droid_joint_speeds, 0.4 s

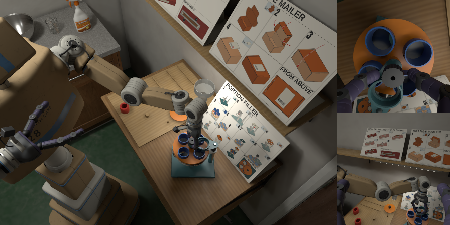R joints 80 41 -26 139 -53 4 -148, 284 -26 669, 18 98 -7, 98 -18 1, 126, tips 0 -74 146, 0 74 147. L joints 58 4 9 46 -21 -104 -32, 551 314 229, 0 0 -100, -71 70 0, 40, tips 0 28 146, 0 -28 146. Torso joints 745. Base. Camera 734 -254 1289, -27 51 -82, 89 46 0

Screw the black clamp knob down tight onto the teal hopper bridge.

[0.00, 0.00, 0.00, 0.00, 0.00, 0.00, 0.00, 0.00, 0.000, 0.000, 0.000, 0.000, 0.000, 0.000, -0.06, -0.02, -0.28, 0.12, 0.93, -0.02, 1.24, 0.68, 0.000, 0.000, 0.000, 0.000, 0.000, 0.000, 0.000, 0.000, 0.000, 0.000]
